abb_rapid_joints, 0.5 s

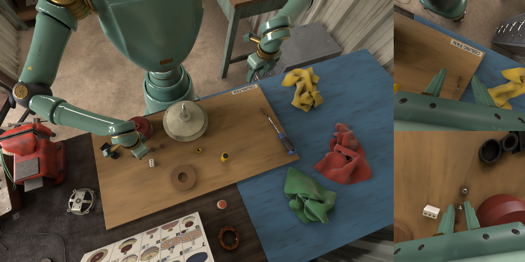R joints 72 43 -82 97 98 -98 -30, 486 -215 39, 0 0 -100, -91 -42 0, 22. L joints 70 70 -63 128 122 -118 -75, 386 306 172, -1 0 -100, -17 98 0, 54. Torso joints 292. Base. Camera 770 -78 801, -36 13 -93, 34 94 0
T_ROB_R: MoveAbsJ [71.6,42.5,-82.1,97.4,98.3,-98.2,-29.8], vmax, fine, tool0;
T_ROB_R: g_MoveTo 21.6;
T_ROB_L: MoveAbsJ [70.1,69.7,-63.1,127.8,121.6,-117.8,-74.9], vmax, fine, tool0;
T_ROB_L: g_MoveTo 53.9;
Set_torso [291.9];
Set_base [0.0,0.0,0.0];

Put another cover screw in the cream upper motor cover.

T_ROB_R: MoveAbsJ [71.6,42.5,-82.1,97.3,98.3,-98.2,-29.8], vmax, fine, tool0;
T_ROB_R: g_MoveTo 0.0;
